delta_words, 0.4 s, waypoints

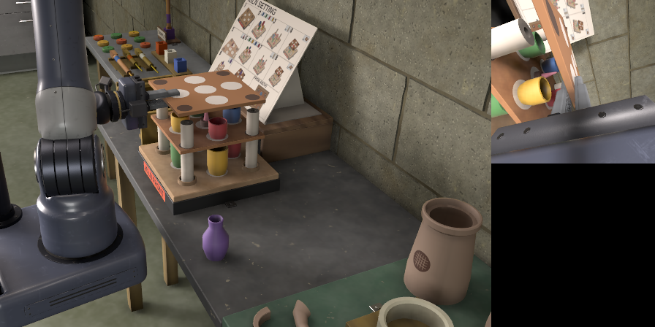R -150 529 1245, 90 0 44, 0 -100 0, 9. Base. Camera 760, 1 49 87, 100 -3 0

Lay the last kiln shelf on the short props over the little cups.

R down 5 tipaway 1 tipright 1 close 9 B500500500
